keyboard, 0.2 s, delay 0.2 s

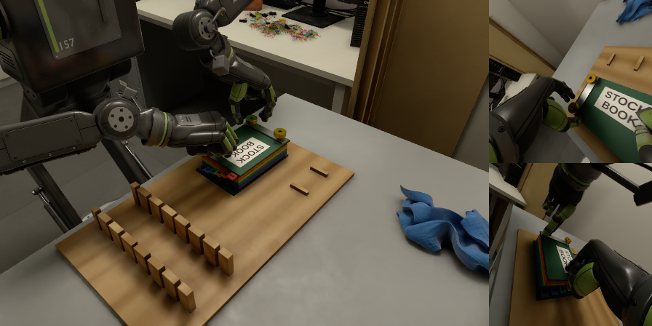R -43 453 575, 41 90 15, 85 -44 29, 0, tips 21 44 80, 17 51 125, 6 44 74, -10 40 67, -23 39 60. L 12 438 688, 0 100 0, -95 0 -32, 38, tips 15 -20 125, 23 -73 125, 6 -73 125, -10 -40 66, -21 -39 60. Base. Camera 1314, -1 64 77, 100 1 0

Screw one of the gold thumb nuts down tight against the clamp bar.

L> d1 f1 x10 thumb 0 -4 0 index 0 5 0 middle 0 4 0
